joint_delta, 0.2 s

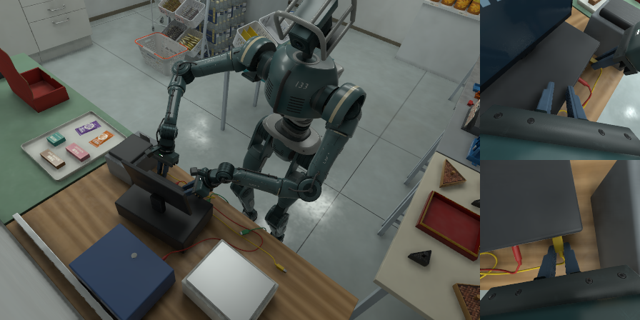R joints 63 46 -87 87 62 -57 32, 538 -246 51, 31 7 -95, 26 -97 1, 16. L joints 46 13 -64 81 40 -48 8, 543 -82 100, 45 -57 -69, -78 -63 0, 24. Torso joints 467. Base. Camera 973 499 1080, -54 -42 -74, -69 71 10

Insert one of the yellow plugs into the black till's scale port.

R501480504467501512487485 L501494494475513500489500 T499 B500500500
